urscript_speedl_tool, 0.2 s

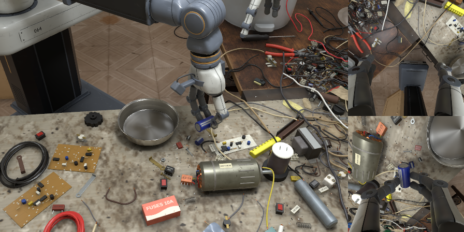R 98 534 561, 14 99 -7, -57 14 81, 18, tips 0 -20 145, 12 16 146, -12 15 145. L 232 411 801, 0 100 0, -61 0 -79, 126, tips 0 75 145, 12 -74 147, -12 -74 147. Camera 617, 2 69 73, 100 -4 0

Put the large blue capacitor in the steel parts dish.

speedl(in_tool([0.174, 0.150, -0.047, -0.10, 0.06, 0.57]), a=5) # right
rq_move(249) # right
set_thumb([0.000, 0.005, -0.003]) # right
set_index([0.000, 0.001, 0.005]) # right
set_middle([0.000, 0.000, 0.000]) # right
speedl(in_tool([0.000, 0.000, 0.000, 0.00, 0.00, 0.00]), a=5) # left
rq_move(0) # left
set_thumb([0.000, 0.000, 0.000]) # left
set_index([0.000, 0.000, 0.000]) # left
set_middle([0.000, 0.000, 0.000]) # left
